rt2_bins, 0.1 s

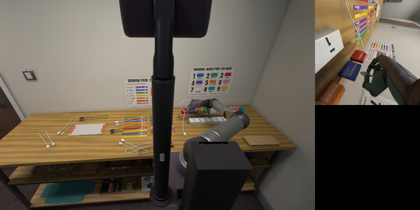R 770 -150 128, 86 8 -51, -8 100 1, 2, tips 18 35 107, 19 58 108, 7 45 63, -10 43 56, -22 42 51. Base. Camera -361 164 823, 85 0 -52, 0 -100 0

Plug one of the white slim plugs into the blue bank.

0 128 128 127 128 128 128 255 128 128 128 128 128 128 128 128 128 128 128 128 128 128 128 128 128 128
